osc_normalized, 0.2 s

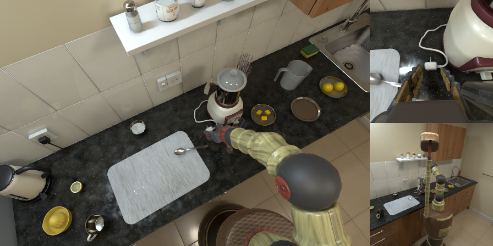R 607 45 57, 49 12 -87, 23 -97 0, 54. Base. Camera 226 237 1062, 42 -5 -90, -23 -97 -5

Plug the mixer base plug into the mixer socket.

[0.031, 0.003, -0.065, 0.000, 0.000, 0.000, 0.18, 0.000, 0.000, 0.000]
